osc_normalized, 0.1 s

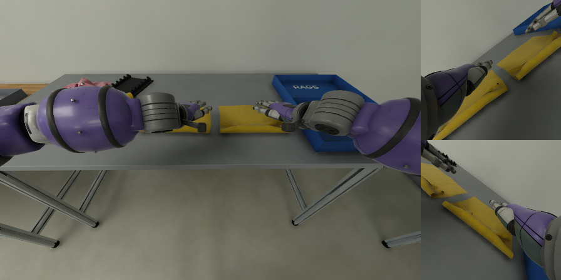R 571 -195 899, 22 9 -97, 96 17 24, 29, tips 55 104 74, 27 143 96, 4 154 102, -17 145 98. L 570 49 899, 22 -9 -97, -96 18 -23, 30, tips 56 -104 75, 27 -144 97, 4 -154 102, -17 -145 97. Base. Head 0 46. Camera 187 0 1240, 70 0 -72, 0 -100 0

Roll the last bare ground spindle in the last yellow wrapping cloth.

[-0.041, 0.034, -0.020, 0.019, -0.045, 0.000, 0.37, 0.000, 0.000, 0.000, 0.000, 0.000, 0.000, 0.000, 0.000, 0.000, 0.000, 0.000, 0.000, -0.047, 0.076, -0.019, -0.023, -0.042, 0.003, 0.37, 0.000, 0.000, 0.000, 0.000, 0.000, 0.000, 0.000, 0.000, 0.000, 0.000, 0.000, 0.000, 0.000, 0.000, 0.000, 0.000, 0.000]
